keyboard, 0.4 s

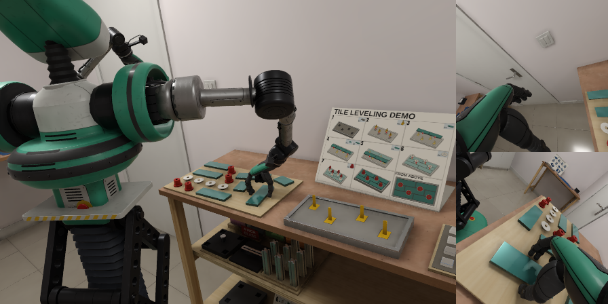R 49 538 1045, -3 100 2, -85 -4 52, 57, tips 15 11 124, 24 83 125, 6 82 125, -10 40 66, -22 39 60. L -381 117 1342, 0 100 0, -18 0 -98, 96, tips 15 12 123, 21 -106 124, 4 -106 125, -13 -107 122, -28 -104 102. Base. Camera 1412, -4 33 94, 99 13 0

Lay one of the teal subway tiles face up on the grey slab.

R> x21 thumb 0 6 0 index 0 -8 0 middle 0 -7 0
